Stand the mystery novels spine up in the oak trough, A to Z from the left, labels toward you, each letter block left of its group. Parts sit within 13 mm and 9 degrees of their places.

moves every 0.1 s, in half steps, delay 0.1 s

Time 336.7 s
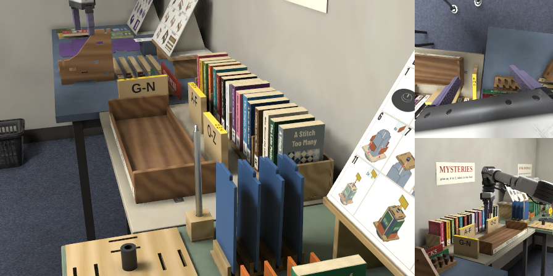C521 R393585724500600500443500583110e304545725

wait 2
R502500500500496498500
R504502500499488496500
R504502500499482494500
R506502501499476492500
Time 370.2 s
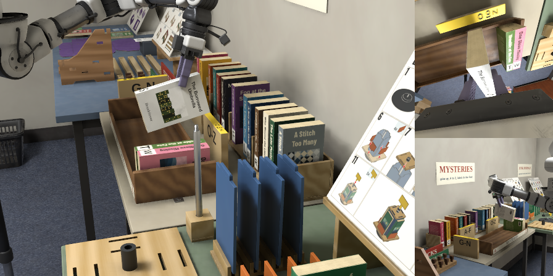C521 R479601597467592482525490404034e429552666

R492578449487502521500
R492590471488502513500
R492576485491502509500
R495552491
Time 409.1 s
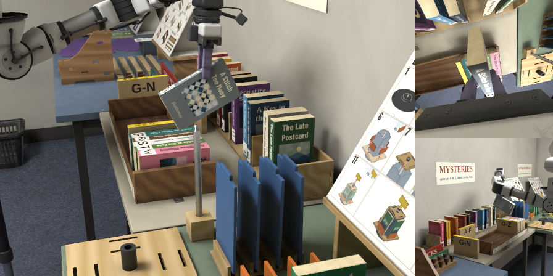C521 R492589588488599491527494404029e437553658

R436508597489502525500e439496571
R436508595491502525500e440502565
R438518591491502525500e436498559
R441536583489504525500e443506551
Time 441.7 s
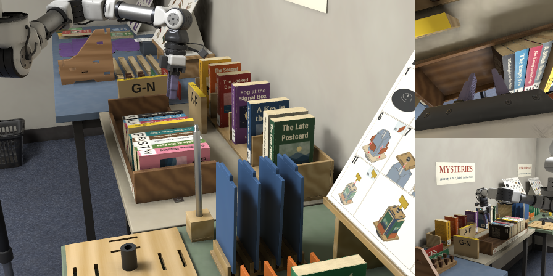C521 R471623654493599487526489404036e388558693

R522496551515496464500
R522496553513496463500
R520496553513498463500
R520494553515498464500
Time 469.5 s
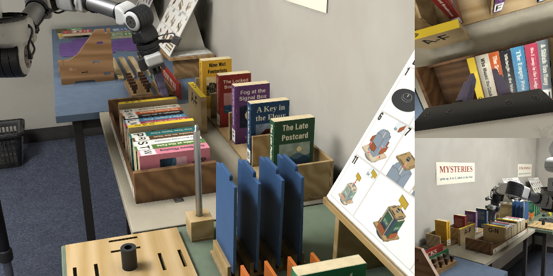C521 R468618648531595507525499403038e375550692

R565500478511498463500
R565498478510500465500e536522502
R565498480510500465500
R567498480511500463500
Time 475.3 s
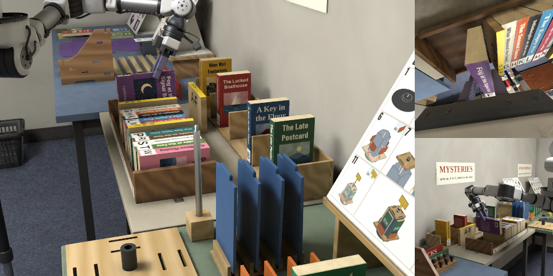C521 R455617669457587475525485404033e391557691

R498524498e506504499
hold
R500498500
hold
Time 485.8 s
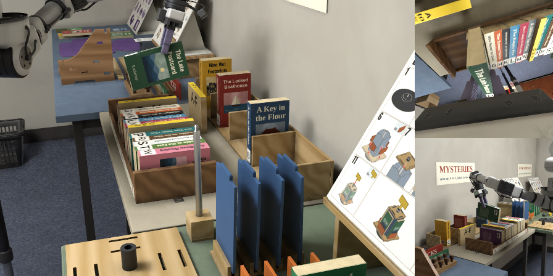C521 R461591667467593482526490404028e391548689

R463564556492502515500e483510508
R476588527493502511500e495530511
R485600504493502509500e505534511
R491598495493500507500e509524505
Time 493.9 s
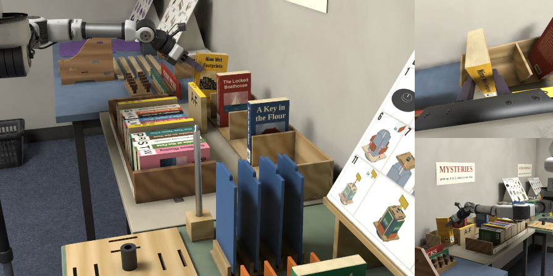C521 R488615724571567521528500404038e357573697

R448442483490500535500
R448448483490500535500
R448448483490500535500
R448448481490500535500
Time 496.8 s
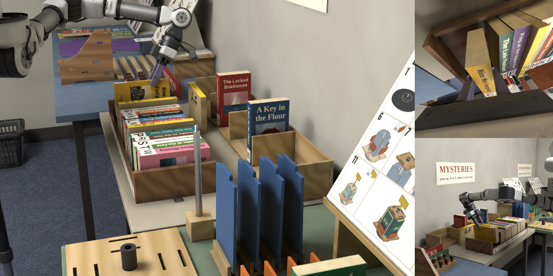C521 R451622683455585473526484405038e389557692

R504542482500500504500
R504540482
R503532488
R501522492
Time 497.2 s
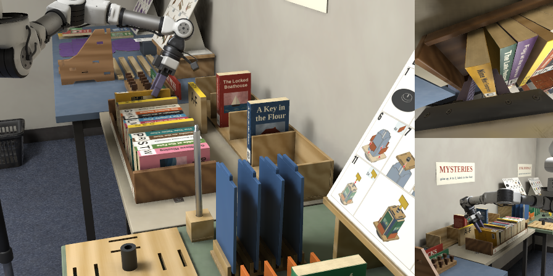C521 R452631680454585474526484405038e391562693

R500516496500500500510
R500508498500500500504
hold
hold
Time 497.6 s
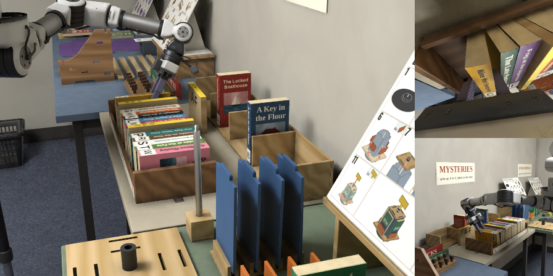C521 R452633679454585474526485405046e391563693

hold
R500500500500500500500
hold
R500500502
hold
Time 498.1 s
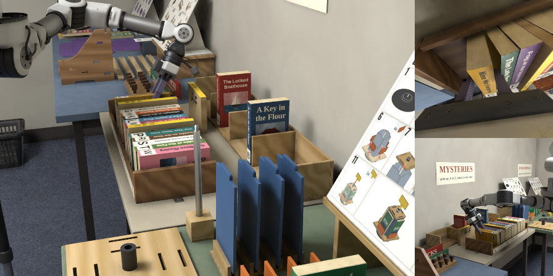C521 R452633679454585474526484405042e391563693

hold
hold
R498480504
R499458506500500500493
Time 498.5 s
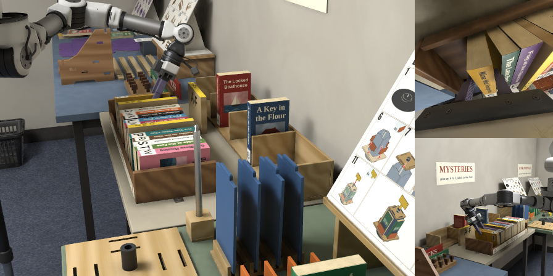C521 R452632680454585474526484405042e391562693

R504448499503500494500
R512450485503498490500
R524464465506496481500
R539476444510496471500
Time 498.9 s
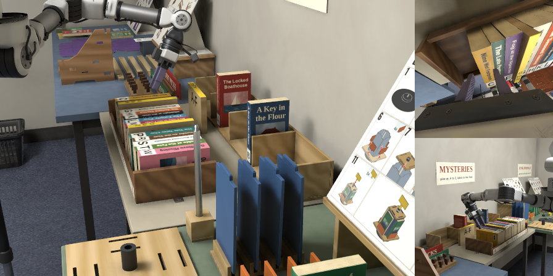C521 R455622677461589476526485405035e388556692

R547482433512496467500
R547484431512494467500
R547486433512494465500
R548488433512494465500
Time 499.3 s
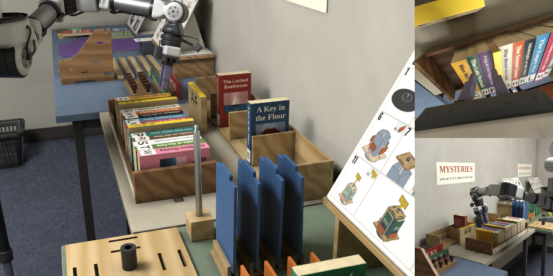C521 R465618662485598484526488404035e386550691

R548490433512496465500e500488496
R548492433512496465500e510510501
R550496434512496465500e516510500
R552498434512496465500e523496493
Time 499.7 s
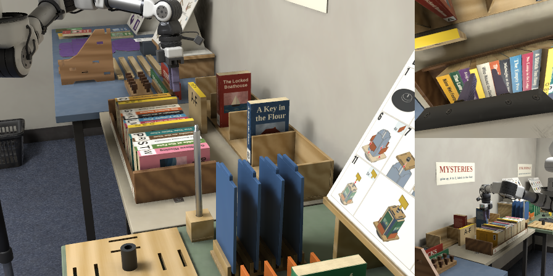C521 R476617648511599493526491404035e388550690

R550500434512498465500e529496490
R550502434512498465500e539512491
R550502434512496465500e546514489
R550502434512496465500e553502480
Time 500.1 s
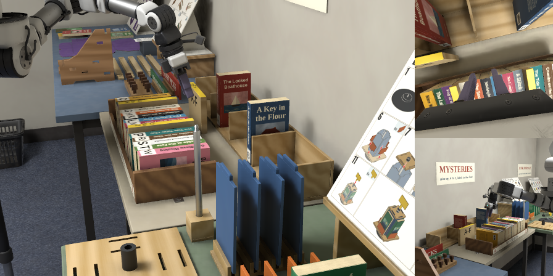C521 R487617634536593503526493404035e396551688

R550502434512498465500
R550500434512500465500
R548500433514498465500
R548498433514498465500
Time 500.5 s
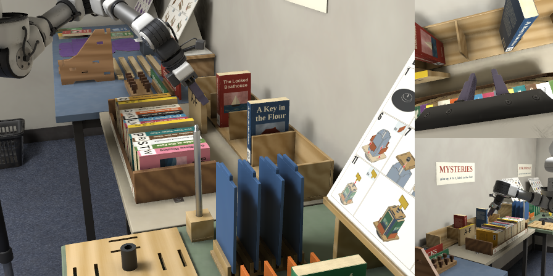C521 R498617619558581513526496404035e409550682

R550498434512500465500
R550498436512500465500
R548498435512498467500
R542496439512498469500
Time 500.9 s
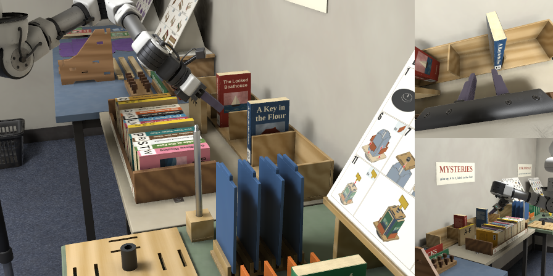C521 R508617605576562520526499404035e425554671

R532498452509500475500e552512452
R522498466506500483500
R512498483503500490500
R505500495502500496500
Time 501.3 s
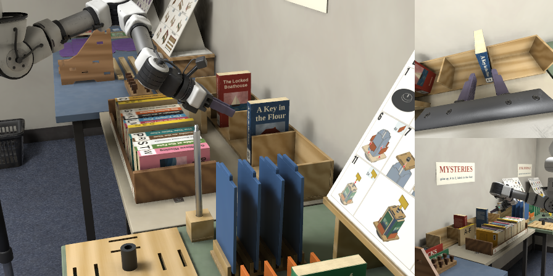C521 R513616597583550523526500404035e434556663

hold
hold
R521512509
R545526514
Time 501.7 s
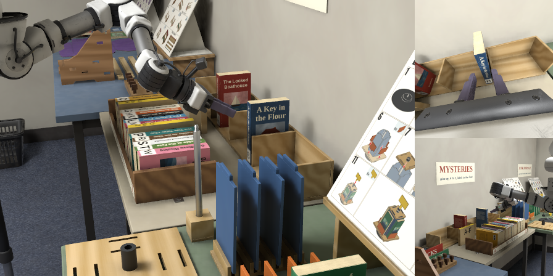C521 R515617598584550523526500404035e434557663

R556536517
R555534515500500500496
R549528514e511518491
R539524511
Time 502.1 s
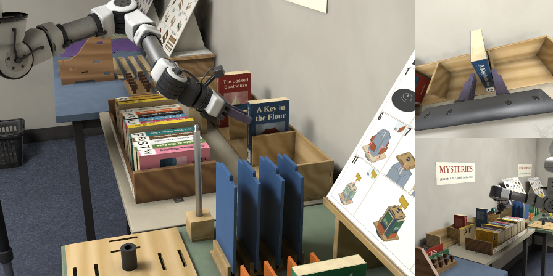C521 R527624601584550523527501404035e437563661

R521512507
R506504503
R500500500
R500500500500500500487
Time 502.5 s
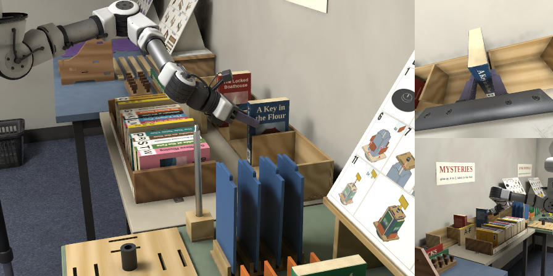C521 R529626602584550523527501404031e438564661

hold
hold
hold
R494476499499500506500
R488450497497500512500
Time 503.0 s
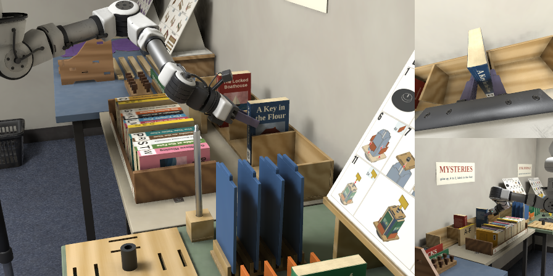C521 R529625602583552523526501404029e437563661

R482422496494500519500
R473410493493500525500
R467414490492500529500e481460506
R463428489492500531500e487480506
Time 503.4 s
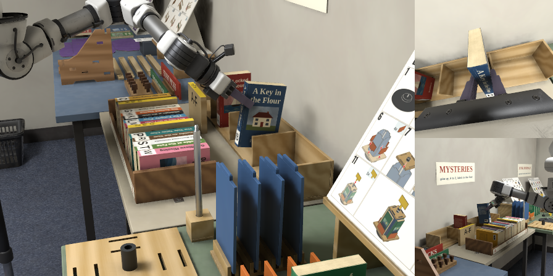C521 R523608600571568520527501404029e433552663

R463442489490500533500
R461446489490500533500
R459446487492500535500
R459446489492500535500
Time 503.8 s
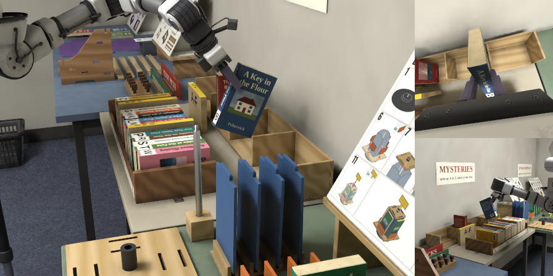C521 R515596598550585514527501404029e431547662

R456448499490500535500
R452454512490500533500
R447460540490500533500
R440470563490500531500
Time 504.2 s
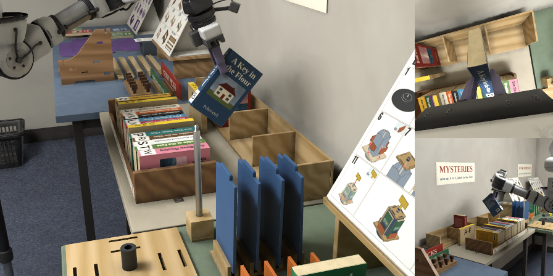C521 R504587601526596507526500403029e429545663

R441482583489500527500
R444492592491500523500
R446498596491500521500
R446500596492500519500e440508549
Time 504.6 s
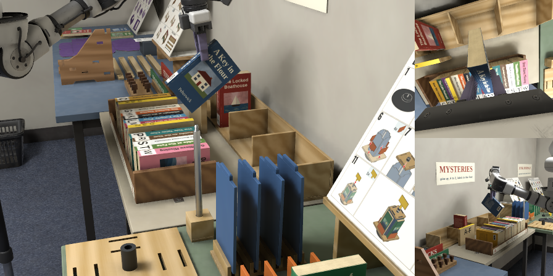C521 R492584619508600500526497403029e418547674

R446500598492500519500
R446498598494500519500
R448498596494500519500
R448498596492500519500e446506530
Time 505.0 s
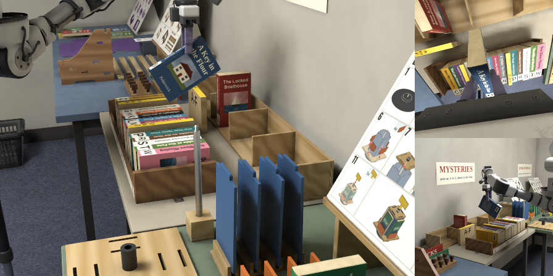C521 R481584640494600494526495404029e406549683

R448498596492502519500e447498524
R448498596492502519500e446480515
R448498596492502519500e452482512
R448496596494500519500e460492511
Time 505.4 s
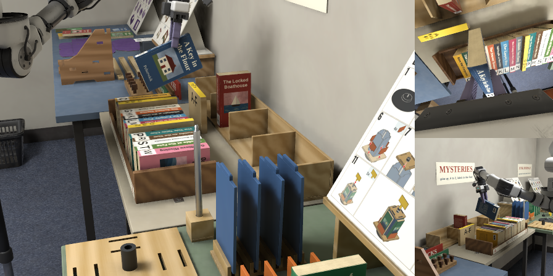C521 R470584660480597487525492404029e395547687

R448498596494500519500e465484504
R448498596492502519500e470478500
R448500594492502519500e477468493
R449508590492502519500e486460486
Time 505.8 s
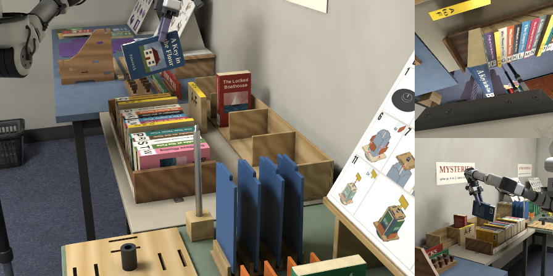C521 R458584681467592481526490404029e388543687

R455536575492502517500e491484495
R465564554492502513500e495520509
R476590527493502509500e498542520
R487600508495502507500
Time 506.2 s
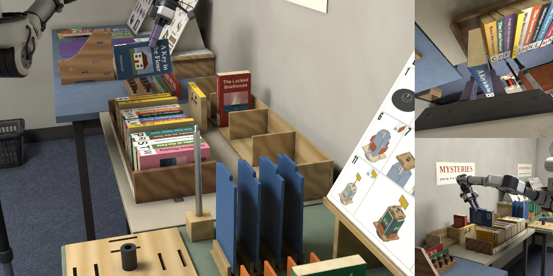C521 R450597693458588477526487404029e386545689

R492602497495500505500
R495596495496500503500
R494574497496500501500
R496550500496500501500e506516503
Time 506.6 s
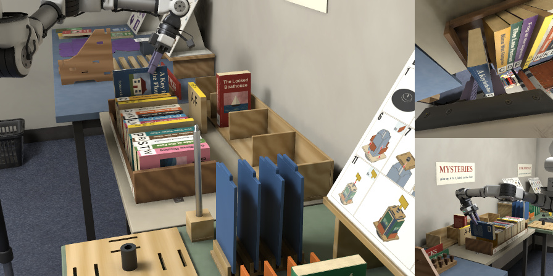C521 R449617693455586474525485405029e387555692

R498524498
hold
hold
hold
hold
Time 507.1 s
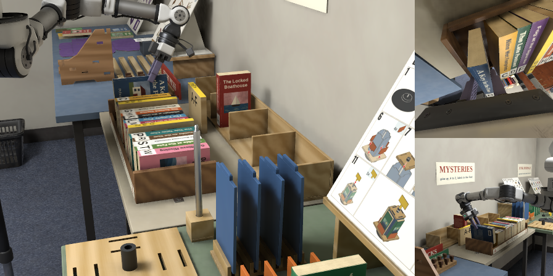C521 R449621693455585473526484405029e387555692

R501520490500502502500
R505540478
R505546476
R504538480500500502500
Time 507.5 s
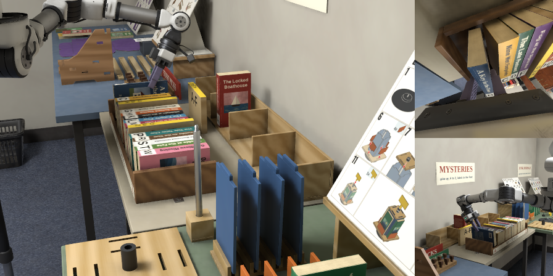C521 R450628689455585474525484404029e388559693

R501528488
R501522494500500500510
R500512498500500500505
hold
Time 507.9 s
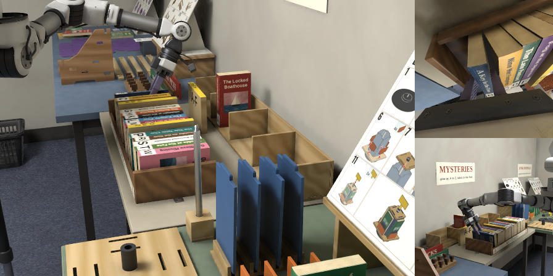C521 R450632688455585475525485404029e389561693

hold
hold
hold
hold
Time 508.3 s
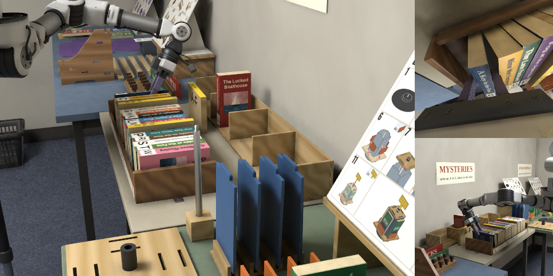C521 R450633687454585474525484404034e389561693

hold
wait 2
R500478504
R499456508500498500505
R505450507503498494500
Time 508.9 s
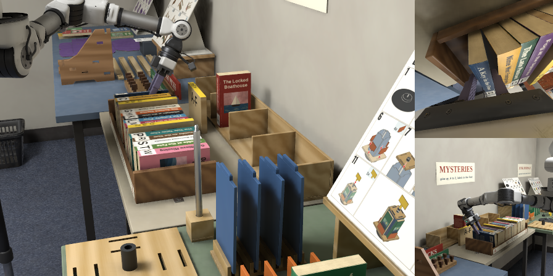C521 R450628688454585474525484405034e389559693

R512458501506498487500
R525476493509496475500
R534492488512494467500
R538500487512494465500
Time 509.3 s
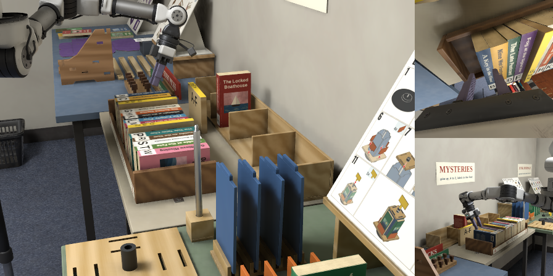C521 R454623687470593479525486404039e383554693

R540500487513494463500
R540498485513494463500
R538498485515496464500
R538498487515496464500
